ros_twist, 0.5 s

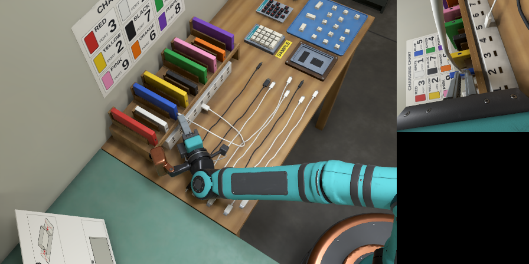R 817 -22 110, 79 -61 1, 1 0 -100, 11. Camera 380 472 1199, 30 -39 -87, -86 -51 -6

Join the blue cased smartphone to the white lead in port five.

twist: {linear: {x: 0.015, y: -0.001, z: 0.000}, angular: {x: 0.00, y: 0.00, z: 0.00}}
gripper: {position: 0.000}
